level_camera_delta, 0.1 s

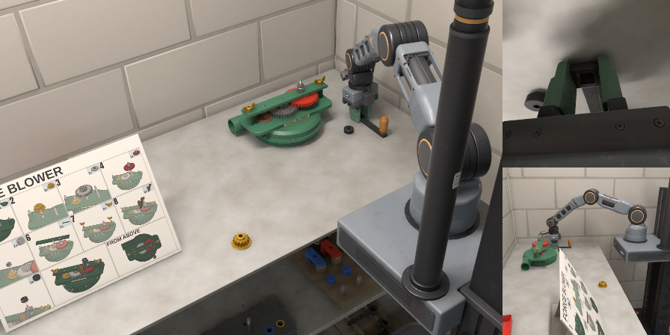R 265 1000 1496, 4 100 -5, 87 -1 50, 27. Base. Camera 1015, -4 62 78, 100 7 0

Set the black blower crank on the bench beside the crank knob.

R500500500500500500519 B500500500
